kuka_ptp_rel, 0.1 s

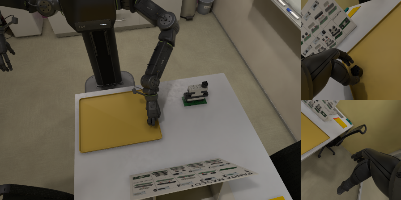R joints 27 107 -7 128 93 -66 38, 409 -353 1057, 0 0 -100, 100 0 0, 81, tips 13 -10 103, 18 89 104, 3 90 105, -11 90 102, -24 88 86. L joints 92 35 -121 75 65 -36 59, 659 215 788, 0 0 -100, -100 4 0, 39, tips 13 -13 104, 19 -65 105, 5 -65 105, -8 -34 55, -18 -33 50. Torso joints 640. Base. Camera 1183 98 1709, -57 12 -81, 20 98 1

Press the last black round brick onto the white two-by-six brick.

L: PTP_REL {A1 -0.49, A2 -0.16, A3 0.07, A4 -0.39, A5 -0.33, A6 0.26, A7 0.16}
L: GRIP(39.3)
